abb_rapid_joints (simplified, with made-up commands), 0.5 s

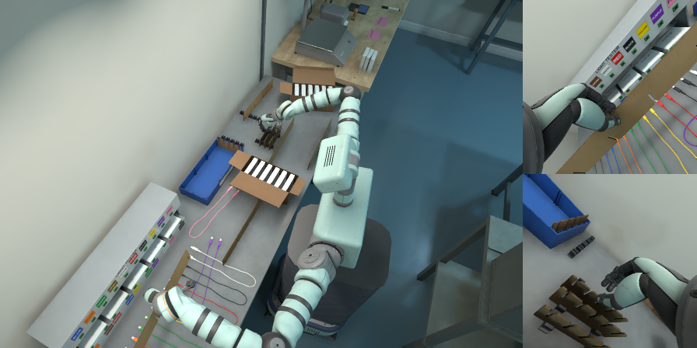R joints 37 108 -51 112 74 -38 65, 464 -483 90, 5 -1 -100, 98 -20 5, 13, tips 13 27 105, 20 52 106, 6 52 105. L joints 63 101 -47 91 120 -69 23, 516 482 243, 0 0 -100, -99 10 0, 0, tips 13 -34 104, 19 -45 106, 5 -44 106. Torso joints 237. Base. Camera 156 661 1348, 15 -56 -81, -95 -31 3
T_ROB_R: MoveAbsJ [37.3,107.6,-51.2,111.5,73.5,-38.1,64.5], v10, fine, tool0;
T_ROB_R: g_MoveTo 12.6;
T_ROB_R: Set_thumb [12.7,26.6,104.7];
T_ROB_R: Set_index [19.8,51.8,105.7];
T_ROB_R: Set_middle [5.8,51.8,104.9];
T_ROB_L: MoveAbsJ [63.1,101.5,-47.5,90.8,120.3,-69.2,23.2], v10, fine, tool0;
T_ROB_L: g_MoveTo 0.0;
T_ROB_L: Set_thumb [12.7,-33.6,104.4];
T_ROB_L: Set_index [19.4,-45.5,105.8];
T_ROB_L: Set_middle [5.2,-44.4,105.7];
Set_torso [236.8];
Set_base [0.0,0.0,0.0];

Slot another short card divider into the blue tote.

T_ROB_R: MoveAbsJ [35.3,105.8,-51.9,111.5,67.6,-36.6,68.2], v50, fine, tool0;
T_ROB_R: g_MoveTo 13.2;
T_ROB_R: Set_thumb [12.8,26.3,104.2];
T_ROB_R: Set_index [19.8,52.6,105.7];
T_ROB_R: Set_middle [5.8,51.9,104.9];
T_ROB_L: g_MoveTo 0.3;
T_ROB_L: Set_thumb [13.3,-42.6,101.3];
T_ROB_L: Set_index [19.2,-41.8,104.1];
T_ROB_L: Set_middle [4.8,-39.5,103.4];
